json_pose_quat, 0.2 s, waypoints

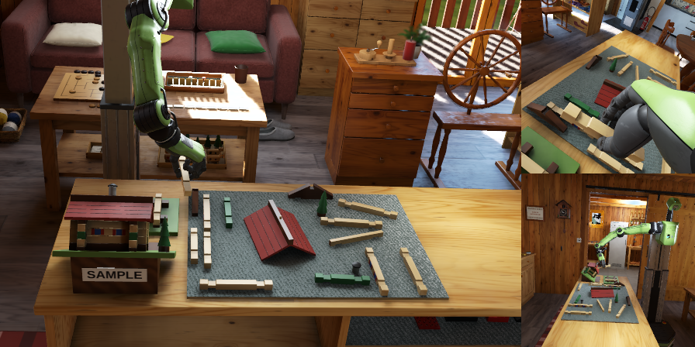R 112 -653 206, -10 22 -97, 99 15 -7, 13, tips 15 32 124, 24 60 126, 6 61 125, -10 43 55. Base. Camera 102 -2122 1036, 12 87 -49, 99 -10 8
{"arm": {"position": [0.112, -0.653, 0.206], "rotation": [0.113, -0.649, -0.750, -0.052], "gripper": 0.013, "thumb": [0.015, 0.032, 0.124], "index": [0.024, 0.060, 0.126], "middle": [0.006, 0.061, 0.125], "ring": [-0.010, 0.043, 0.055]}, "base": [0.000, 0.000, 0.000]}

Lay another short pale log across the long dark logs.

{"arm": {"position": [0.113, -0.653, 0.206], "rotation": [0.113, -0.649, -0.750, -0.051], "gripper": 0.001, "thumb": [0.017, 0.045, 0.120], "index": [0.023, 0.053, 0.123], "middle": [0.006, 0.054, 0.122]}, "base": [-0.025, 0.000, 0.000]}
